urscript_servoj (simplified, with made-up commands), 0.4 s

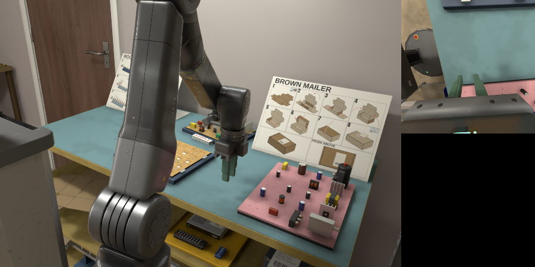R joints -9 26 105 0 49 -81, 447 -5 80, 0 1 -100, 100 -1 0, 26. Torso joints 391. Base. Camera -286 -362 568, 77 49 -41, 54 -84 3
servoj([-0.1530, 0.4558, 1.8345, 0.0085, 0.8530, -1.4160])
rq_move(195)
set_torso([0.391])
set_base([0.000, 0.000, 0.0000])

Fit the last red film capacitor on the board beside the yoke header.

servoj([0.1085, 0.4693, 1.8327, -0.0047, 0.8432, -1.6772])
